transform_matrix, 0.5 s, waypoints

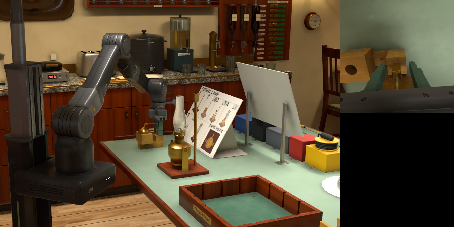R 127 637 874, 0 0 -100, 71 -71 0, 48. Base. Camera 1082 -1540 1514, -37 90 -22, 92 38 1
matrix: 0.707 0.707 0.001 0.127 0.707 -0.707 -0.002 0.637 -0.001 0.002 -1.000 0.874; gripper: 0.048
base: 0.000 0.000 0.000

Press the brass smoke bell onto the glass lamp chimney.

matrix: 0.703 0.711 0.002 0.127 0.711 -0.703 -0.003 0.637 -0.001 0.003 -1.000 0.875; gripper: 0.008
